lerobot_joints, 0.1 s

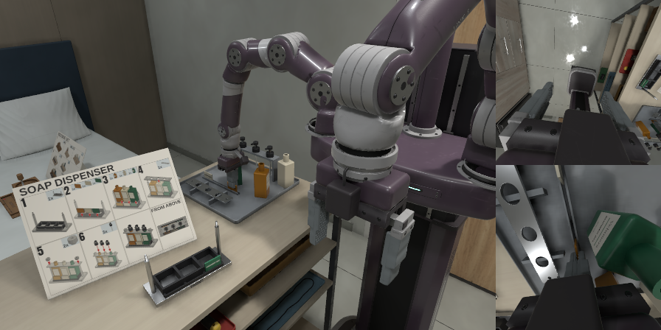R joints 86 60 24 82 0 13 1, 85 -584 42, 0 0 -100, -100 -5 0, 3. L joints -9 24 3 97 0 55 9, 467 122 384, 0 0 -100, 0 -100 0, 94. Torso joints 841. Base. Camera 795 290 692, -60 -66 -45, -73 69 -4
{"right_j1.pos": 86.4, "right_j2.pos": 60.4, "right_j3.pos": 24.4, "right_j4.pos": 82.3, "right_j5.pos": 0.0, "right_j6.pos": 12.9, "right_j7.pos": 0.7, "right_grip.pos": 3, "left_j1.pos": -9.1, "left_j2.pos": 24.4, "left_j3.pos": 3.0, "left_j4.pos": 97.4, "left_j5.pos": 0.0, "left_j6.pos": 55.2, "left_j7.pos": 9.0, "left_grip.pos": 100, "t1.pos": 840.9, "forward.pos": 0.0, "left.pos": 0.0, "turn_left.pos": 0.0}

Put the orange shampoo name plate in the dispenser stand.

{"right_j1.pos": 86.3, "right_j2.pos": 56.9, "right_j3.pos": 24.5, "right_j4.pos": 84.8, "right_j5.pos": 0.0, "right_j6.pos": 13.6, "right_j7.pos": 0.9, "right_grip.pos": 0, "left_j1.pos": -9.0, "left_j2.pos": 24.4, "left_j3.pos": 3.0, "left_j4.pos": 97.4, "left_j5.pos": 0.1, "left_j6.pos": 55.2, "left_j7.pos": 9.0, "left_grip.pos": 100, "t1.pos": 840.9, "forward.pos": 0.0, "left.pos": -0.1, "turn_left.pos": 0.0}
